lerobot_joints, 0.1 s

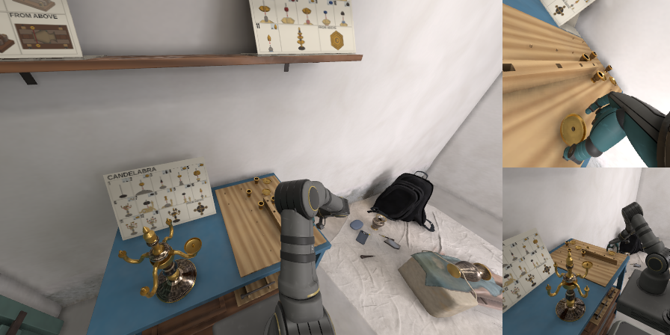R joints 15 45 -48 106 85 64 -123, 392 -283 38, 0 1 -100, 97 26 0, 44, tips 12 1 104, 13 78 106, 5 36 62. Torso joints 459. Base. Camera 21 127 707, 76 -29 -59, -36 -93 0
{"j1.pos": 14.8, "j2.pos": 44.8, "j3.pos": -47.7, "j4.pos": 106.1, "j5.pos": 84.7, "j6.pos": 63.7, "j7.pos": -123.0, "grip.pos": 54, "thumb_x.pos": 12.4, "thumb_y.pos": 0.7, "thumb_z.pos": 104.5, "index_x.pos": 12.7, "index_y.pos": 77.5, "index_z.pos": 105.6, "middle_x.pos": 5.2, "middle_y.pos": 36.3, "middle_z.pos": 62.2, "t1.pos": 459.0, "forward.pos": 0.0, "left.pos": 0.0, "turn_left.pos": 0.0}

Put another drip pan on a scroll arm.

{"j1.pos": 15.6, "j2.pos": 46.5, "j3.pos": -46.1, "j4.pos": 106.3, "j5.pos": 86.6, "j6.pos": 62.8, "j7.pos": -124.9, "grip.pos": 54, "thumb_x.pos": 12.3, "thumb_y.pos": 0.8, "thumb_z.pos": 104.5, "index_x.pos": 12.7, "index_y.pos": 77.7, "index_z.pos": 105.6, "middle_x.pos": 5.2, "middle_y.pos": 36.3, "middle_z.pos": 62.3, "t1.pos": 459.0, "forward.pos": 0.0, "left.pos": 0.1, "turn_left.pos": 0.0}
